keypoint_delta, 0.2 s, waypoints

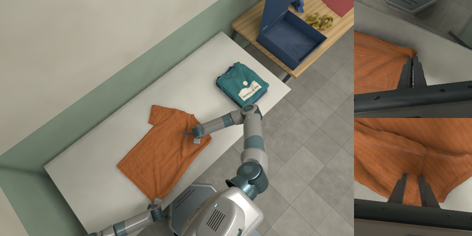R 132 1606 432, 2 99 10, 13 -10 99, 32. L -164 1576 -26, -16 97 18, -32 12 -94, 4. Base. Camera 2425, -1 94 35, 100 1 0

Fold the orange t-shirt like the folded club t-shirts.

R499501497501499505500500495 L500500500501499504498501496 B500500500
